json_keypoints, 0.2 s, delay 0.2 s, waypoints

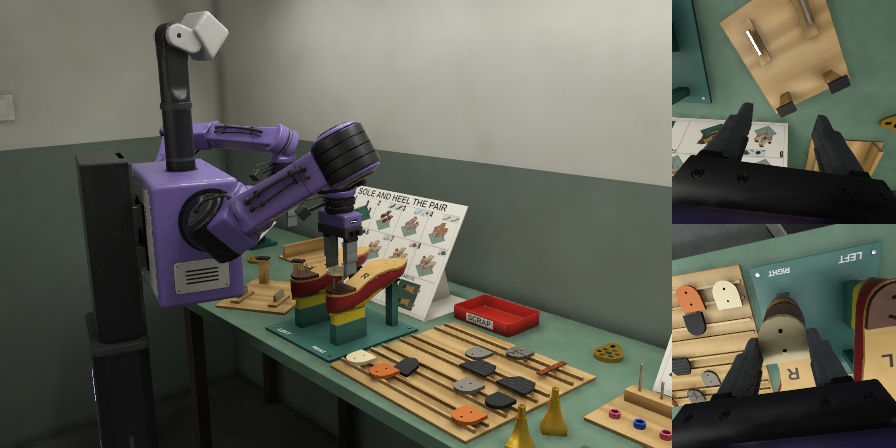R 355 -129 186, 0 0 -100, -27 96 0, 51. L 360 260 210, 0 0 -100, -14 99 0, 68. Base. Camera -201 -1442 621, 37 90 -23, 92 -39 -3
{"right": {"points": [354.8, -128.9, 305.8, 364.7, -163.2, 185.9, 345.8, -94.7, 185.8]}, "left": {"points": [360.2, 259.8, 330.4, 354.0, 303.8, 210.6, 366.3, 216.7, 210.3]}, "base": [0.0, 0.0, 0.000]}

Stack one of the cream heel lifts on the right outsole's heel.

{"right": {"points": [353.8, -128.0, 303.6, 363.4, -160.2, 183.5, 345.3, -94.6, 183.7]}, "left": {"points": [360.3, 259.6, 330.5, 353.7, 303.2, 210.6, 366.0, 216.1, 210.5]}, "base": [0.2, 0.0, -0.001]}
